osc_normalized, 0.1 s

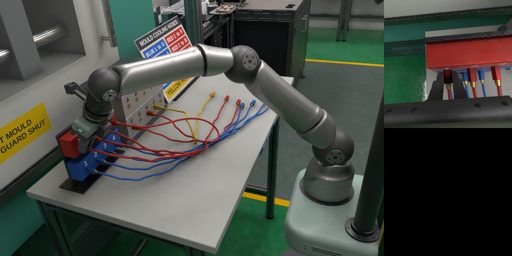R 657 341 149, 50 -1 -86, -2 -100 0, 16. Base. Camera 47 943 664, 37 -77 -52, -92 -39 -8

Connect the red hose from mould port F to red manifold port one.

[0.000, 0.000, 0.000, 0.000, 0.000, 0.000, 0.44, 0.000, 0.000, 0.000]
